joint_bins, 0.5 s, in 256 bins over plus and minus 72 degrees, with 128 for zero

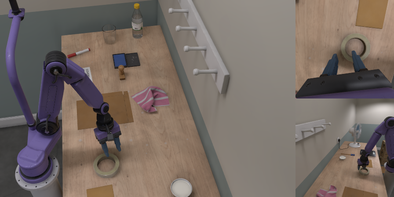R joints -61 60 12 146 -47 22 -65, 297 58 71, 10 -27 -96, -94 -34 0, 44. Camera 303 -748 1240, 12 67 -73, 98 -18 0

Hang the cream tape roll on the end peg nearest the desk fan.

125 137 142 126 94 119 158 119
